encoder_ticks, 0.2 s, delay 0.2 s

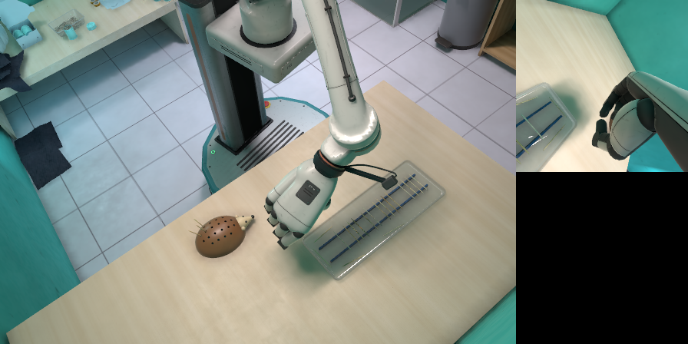R joints 30 37 93 -69 61 68, 526 -431 79, -28 -2 -96, 6 -100 0, 0, tips 24 53 154, 26 81 157, 9 61 105, -14 57 94, -30 56 85. Torso joints 520. Base. Camera 821 -728 954, -44 34 -83, 73 68 -11
2390,2471,3103,1268,2747,2825,0,24,53,154,26,81,157,9,61,105,-14,57,94,-30,56,85,520,0,0,2048

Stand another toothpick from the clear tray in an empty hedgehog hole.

2371,2459,3143,1362,2616,3014,1,24,53,154,26,81,157,9,61,105,-14,57,93,-30,56,84,520,0,0,2048
